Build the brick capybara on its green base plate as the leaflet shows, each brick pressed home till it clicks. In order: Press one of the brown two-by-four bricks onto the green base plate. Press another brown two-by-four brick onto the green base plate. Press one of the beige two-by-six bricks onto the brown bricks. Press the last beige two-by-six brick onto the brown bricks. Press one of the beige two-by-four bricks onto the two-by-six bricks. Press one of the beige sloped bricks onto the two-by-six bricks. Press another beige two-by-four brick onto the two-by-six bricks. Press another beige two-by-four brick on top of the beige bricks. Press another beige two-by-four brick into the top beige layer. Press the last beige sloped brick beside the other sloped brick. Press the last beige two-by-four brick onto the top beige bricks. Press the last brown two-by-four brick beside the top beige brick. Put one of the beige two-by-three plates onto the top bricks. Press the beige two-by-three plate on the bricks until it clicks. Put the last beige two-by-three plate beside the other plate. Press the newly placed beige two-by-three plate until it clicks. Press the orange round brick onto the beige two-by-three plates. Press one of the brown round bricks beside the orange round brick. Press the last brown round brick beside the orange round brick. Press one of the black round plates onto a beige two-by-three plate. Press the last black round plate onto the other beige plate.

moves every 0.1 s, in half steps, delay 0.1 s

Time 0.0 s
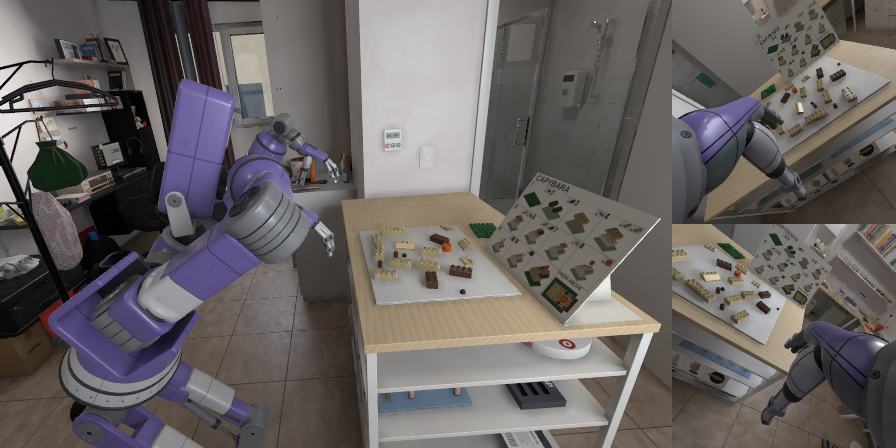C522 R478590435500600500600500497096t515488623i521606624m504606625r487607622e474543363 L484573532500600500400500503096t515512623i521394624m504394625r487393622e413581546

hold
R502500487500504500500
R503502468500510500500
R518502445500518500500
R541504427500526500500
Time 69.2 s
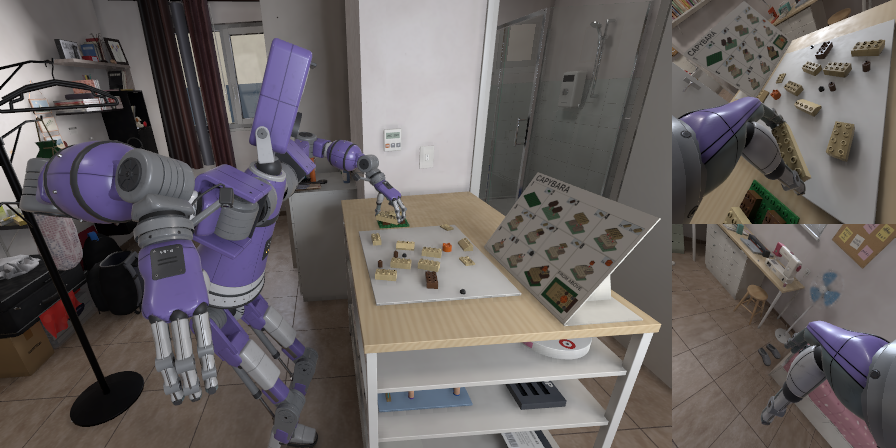C522 R455572334500600500536499407096t515488623i521606624m504606625r487607622e380533393 L548617554499600500421500562090t515507624i524401626m506402625r490458556e468551605

L528496578501442499500
L525496575500446500500
L523498566500452500500
L519508553501460499500t502454499i498523502m499526498r499499499
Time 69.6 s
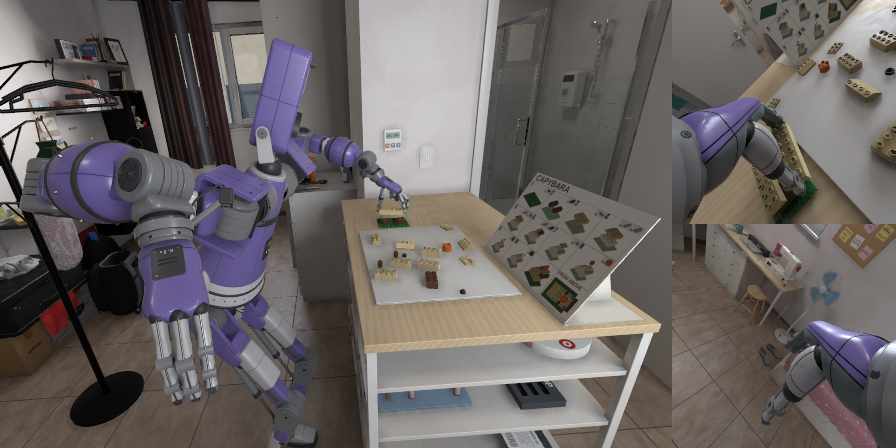C522 R455572334500600500536500407096t515488623i521606624m504606625r487607622e380533393 L554616571500600500403500523090t515507624i524401626m506402625r490458556e465546604

L514516542501470499500
L509522524500482500500
L504524510501492501500
L500518503
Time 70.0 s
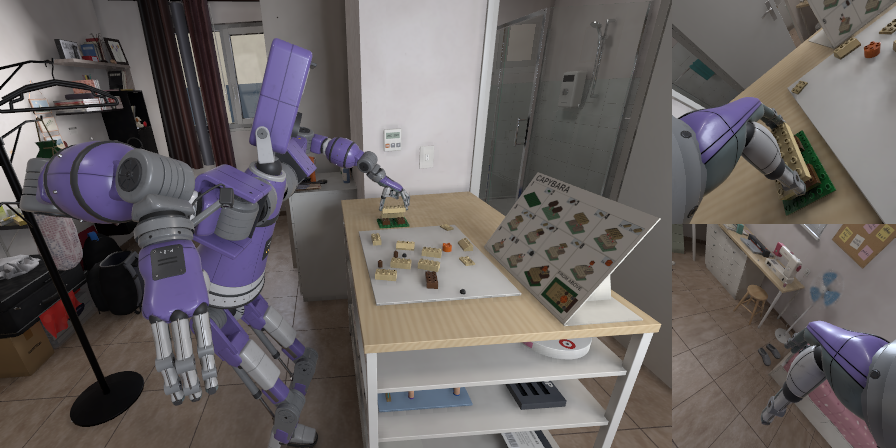C522 R455572334500600500536500407096t515488623i521606624m504606625r487607622e380533393 L558619580500600499400500501090t515507624i523401626m506402625r489457555e466547604

hold
hold
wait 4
L501502499
L501506499
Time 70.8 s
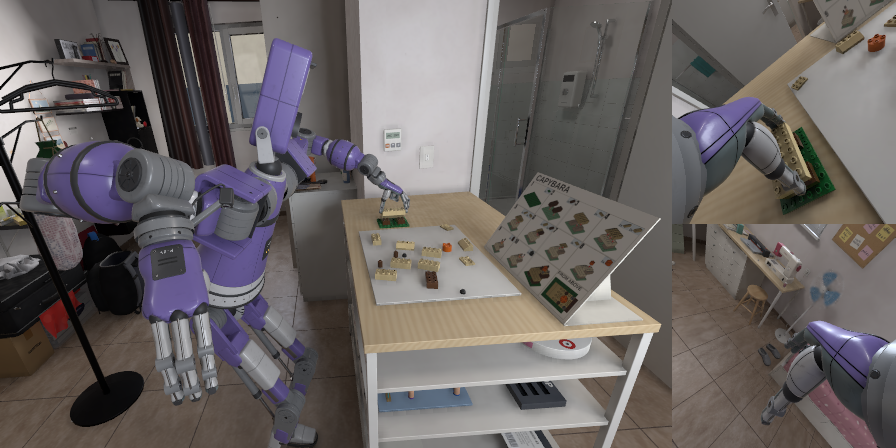C522 R455572334500600500536500407096t515488623i521606624m504606625r487607622e380533393 L558621581500600500400500499090t515507624i523401626m506402625r489457555e467548605

L501514499
L500520500
L500520503
L500514506
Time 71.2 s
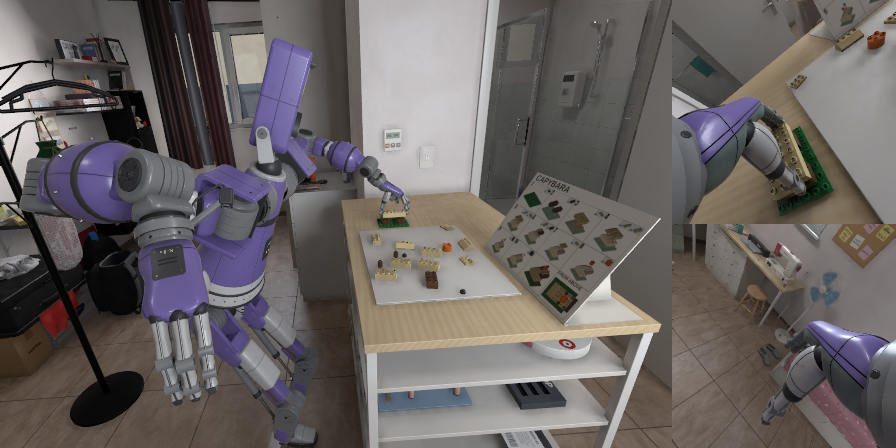C522 R455572334500600500536500407096t515488623i521606624m504606625r487607622e380533393 L558624581500600500400500500090t515507624i523401626m506402625r489457555e467549605

L500510506
L500508503
L500510500
L500512500
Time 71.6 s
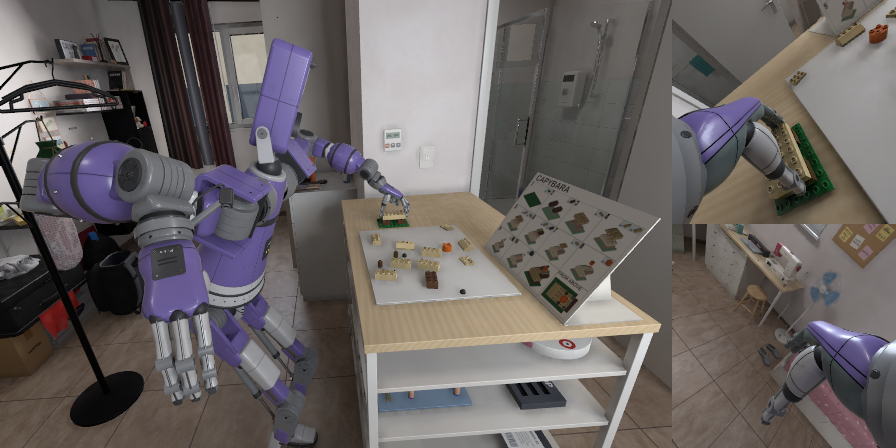C522 R455572334500600500536500407096t515488623i521606624m504606625r487607622e380533393 L558626581500600500400500500090t515507624i523401626m506402625r489457555e468550605

L500518500
L500522500
hold
L499522501t502451499i499522502m500523498
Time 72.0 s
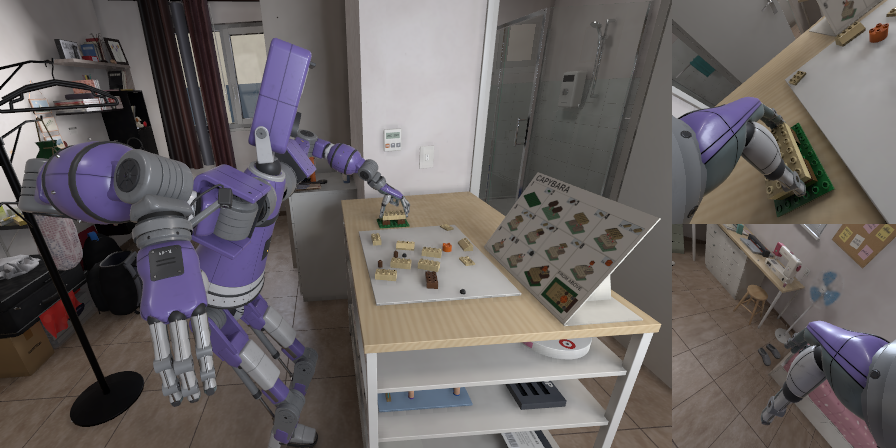C522 R455572334500600500536500407096t515488623i521606624m504606625r487607622e380533393 L558627581500600500400500499090t515508624i523402626m506402625r489457555e468550605

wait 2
L500510500
L500500500
L500500500
hold
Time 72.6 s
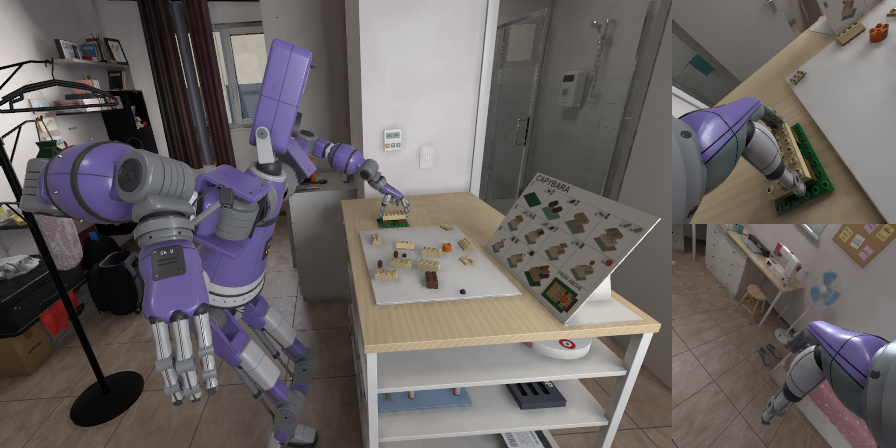C522 R455572334500600500537500407096t515488623i521606624m504606625r487607622e380533393 L558626581499600500400499499090t515507624i523402626m506402625r489457555e468550605

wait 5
L500498500
L500496500
L499494499
hold
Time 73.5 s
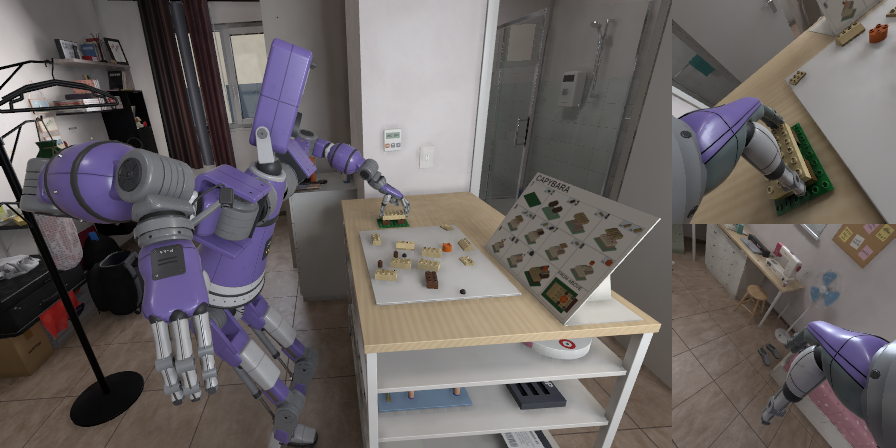C522 R455572334500600500536500407096t515488623i521606624m504606625r487607622e380533393 L558626581499600500400499500090t515507624i523402626m506402625r489457555e468550605

hold
L500502500
L500504500
L500506503
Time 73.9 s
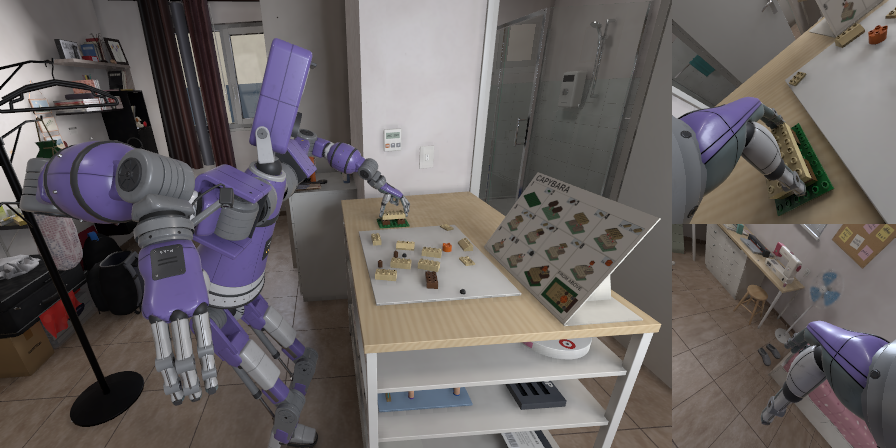C522 R455572334500600500536500407096t515488623i521606624m504606625r487607622e380533393 L558626581500600500400500500090t515507624i523402626m506402625r489457555e468550605

L500508503
L500512500
L500516500
L500520500
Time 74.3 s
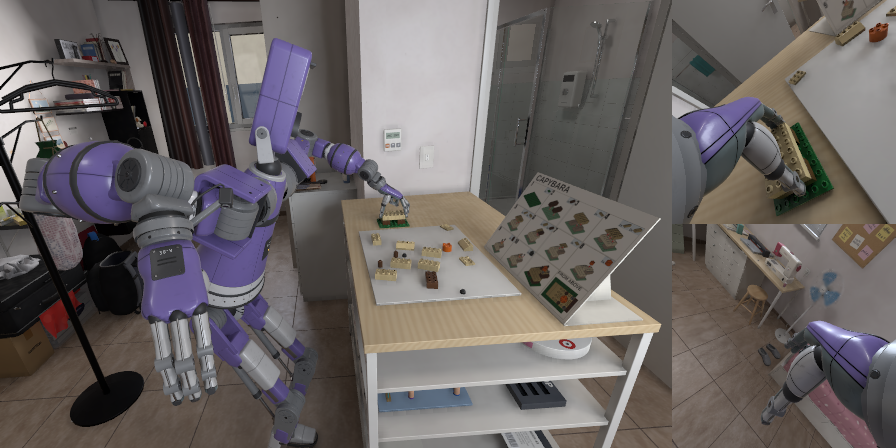C522 R455572334500600500536500407096t515488623i521606624m504606625r487607622e380533393 L558627582500600500400500499090t515507624i523402626m506402625r489457555e468550605

L500520500
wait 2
L500526500
L500534500
L499536501
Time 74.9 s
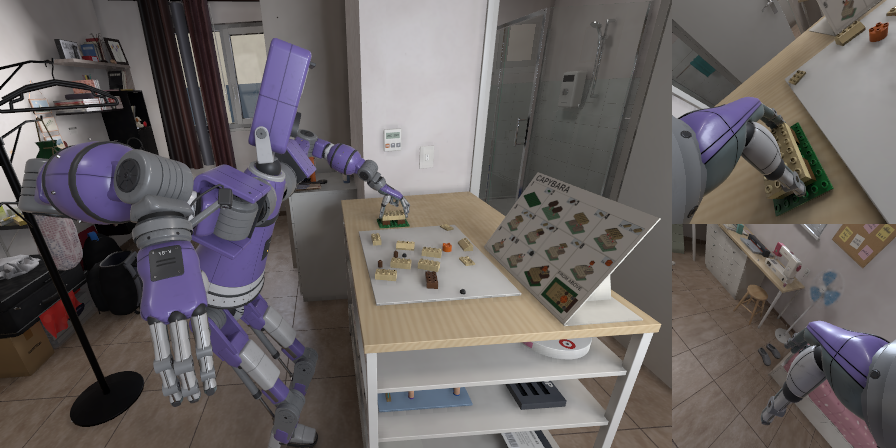C522 R455572334500600500537500407096t515488623i521606624m504606625r487607622e380533393 L558627581500600501400500499090t515508624i523402626m506402625r489457555e468550605

L499538501499500501500
hold
L499536501
L499528501
L499520501
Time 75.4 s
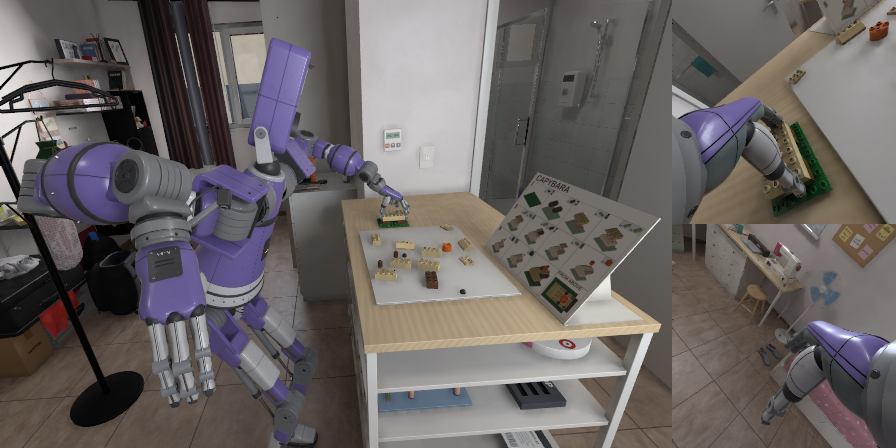C522 R454573333500600500536500407096t515488623i521606624m504606625r487607622e380533393 L558628581501600500400501499090t514508624i523402626m506403625r489457555e469551605

L500518500
L500516500
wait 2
L500508500t501475503i500511502m500512500
L500502500t500499500i500500501m500500501
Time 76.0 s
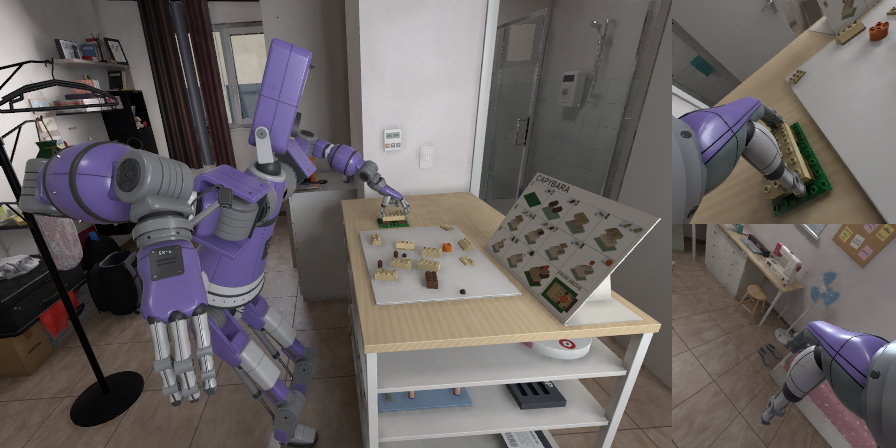C522 R455572334500600500536500407096t515488623i521606624m504606625r487607622e380533393 L558628581500600500400500499090t514508624i523402626m506403625r489457555e469550605

L500500500t500501500i500499500m500499500
Lt500501500i500499500m500499500
L500500500t500501500m500498500
L500496500t500501500i500498500m500497500
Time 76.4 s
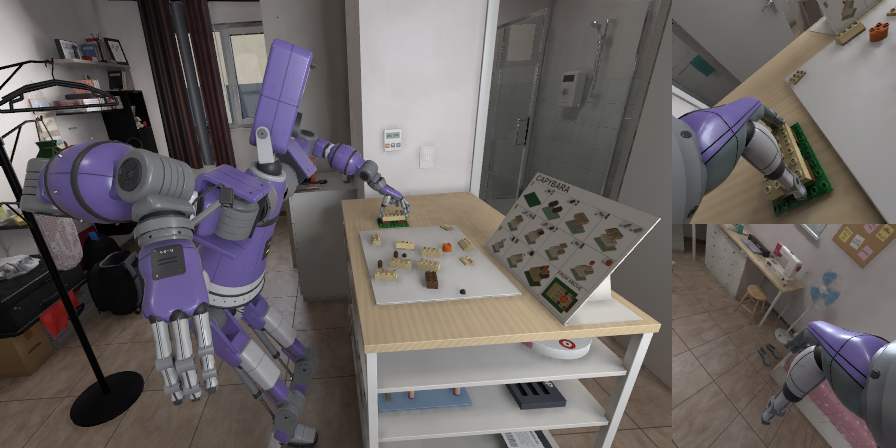C522 R455572334500600500536500407096t515488623i521606624m504606625r487607622e380533393 L558627581500600500400500499096t514511623i523400626m506401625r489457555e468550605

L500478500t501502500i500496499m500493500r500502504
L499456496i500495498r501503506
L502440473500504500500t501500500r501502507e492494500
L508436444500508500500r500501506
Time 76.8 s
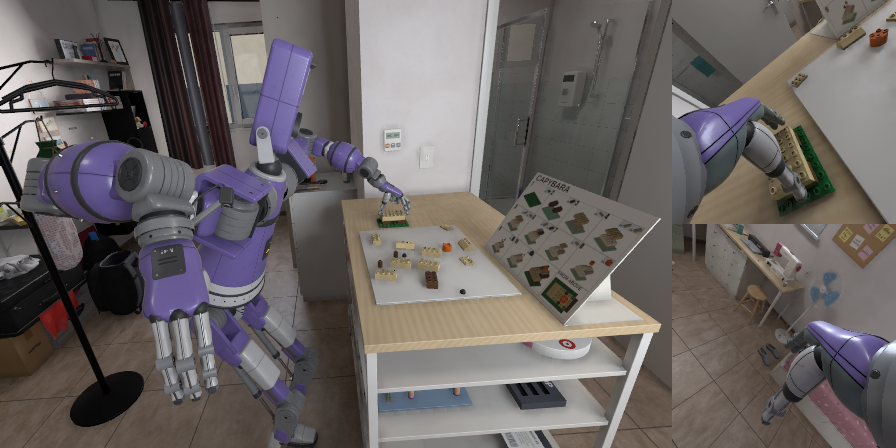C522 R455572334500600499536499407096t515488623i521606624m504606625r487607622e380533393 L558623581500600500400500499096t515513622i523396625m506395625r490459559e467548604

L512462410500514500500i500499500m501500500r500500504
L515492380500518500500r500500503
L517506368500520500500
L517506368500520500500
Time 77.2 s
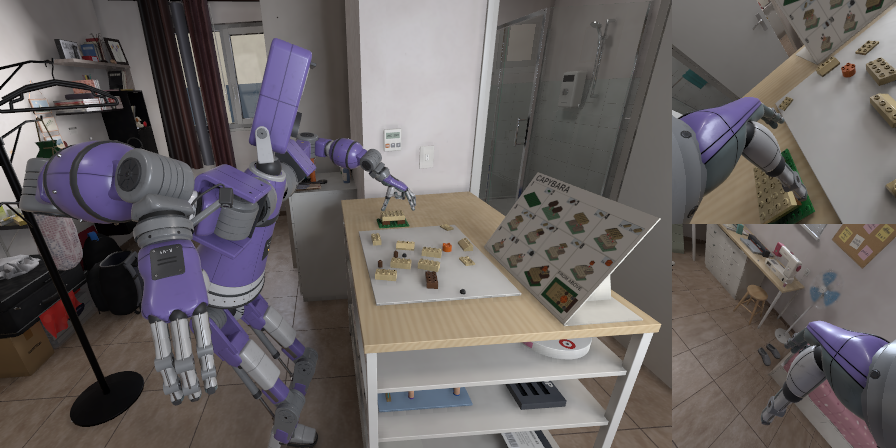C522 R455572334500600499536499407096t515488623i521606624m504606625r487607622e380533393 L560614563500600500400500509096t515512623i523393624m506394625r490460565e472555605

L517506365500520500500
L517506368500520500500e597604449
L517506365500520500500e599590433
L515506363500520500500e597576419
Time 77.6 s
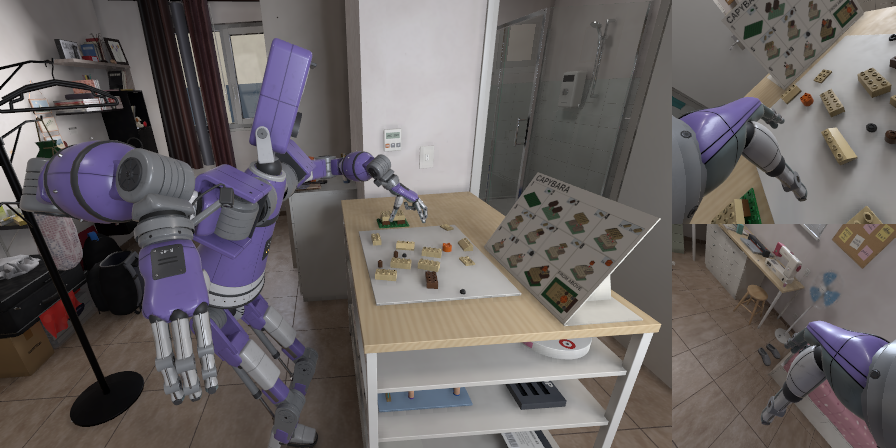C522 R455572334500600499536499407096t515488623i521606624m504606625r487607622e380533393 L563616534500600500403500523096t515512623i523394624m507394625r490460566e491578598

L515508366500520500500e588560410
L515508366500520500500
L515506375500520500500
L513506387500518500500
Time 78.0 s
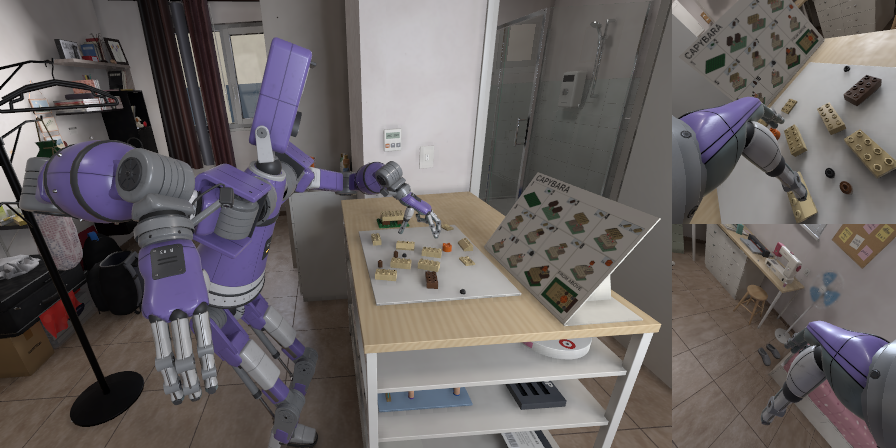C522 R455572334500600499536499407096t515488623i521606624m504606625r487607622e380533392 L566617506500600500407500537096t515512623i523394624m507394625r490460566e511591579

L509512413499514499500
L507522434499510499500
L504524461499506499500
L502524482
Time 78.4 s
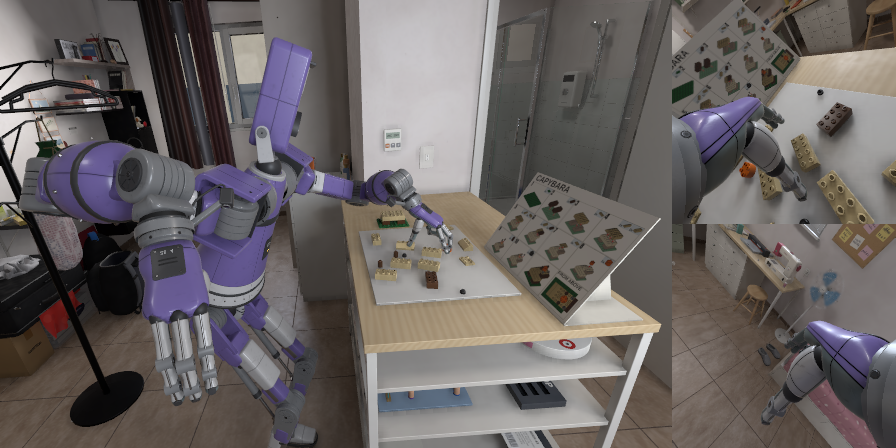C522 R455572334500600499536500407096t515488623i521606624m504606625r487607622e380533392 L568620485500600501412499547096t515512623i523394624m507394625r490460566e520596563

hold
L500506500
hold
hold
